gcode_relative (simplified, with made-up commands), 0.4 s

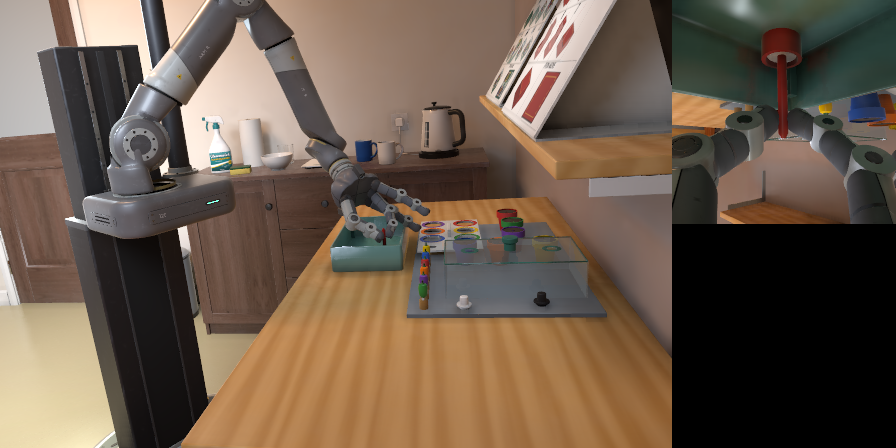R 445 337 84, 74 -19 -65, 30 95 6, 4, tips 0 -15 176, 30 106 171, 0 11 178, -30 106 170. Base. Camera 1184 -564 422, -67 69 -26, 73 68 -9

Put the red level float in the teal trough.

G91 G1 X0.0 Y0.0 Z0.0 A0.0 B0.0 C0.0 S16.4
M100 (thumb) 0.0 -9.5 1.1
M100 (index) 0.0 4.4 -2.4
M100 (middle) 0.0 14.4 2.9
M100 (ring) 0.0 5.3 -3.2
